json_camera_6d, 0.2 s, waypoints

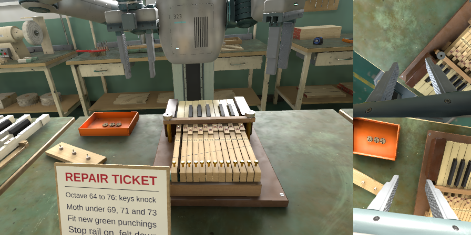R -105 -128 646, 6 89 45, 99 -2 -10, 60. L 274 -139 611, 7 89 45, -71 36 -60, 60. Camera 372, -7 -89 -45
{"right": {"position": [-0.105, -0.128, 0.646], "rotation": [0.077, -0.457, 0.886, 0.995, -0.021, -0.098], "gripper": 0.060}, "left": {"position": [0.274, -0.139, 0.611], "rotation": [0.698, 0.276, -0.661, -0.713, 0.358, -0.603], "gripper": 0.060}}

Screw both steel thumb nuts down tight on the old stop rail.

{"done": true}
